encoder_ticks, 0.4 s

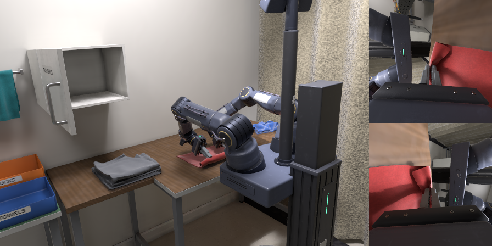R joints 4 84 22 58 -20 109 -59, 396 -86 53, -90 -2 -43, -43 0 90, 4. L joints 1 82 15 59 -13 106 -61, 393 74 53, -90 -2 -43, 43 1 -90, 4. Torso joints 537. Base. Camera -707 957 665, 80 -53 -28, -57 -82 -6
2097,3001,2297,2705,1816,3290,1380,4,2057,2986,2223,2716,1897,3258,1358,4,537,0,0,2048

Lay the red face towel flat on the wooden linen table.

2092,2976,2295,2723,1784,3222,1374,6,2051,2964,2220,2727,1868,3194,1348,6,537,0,0,2048
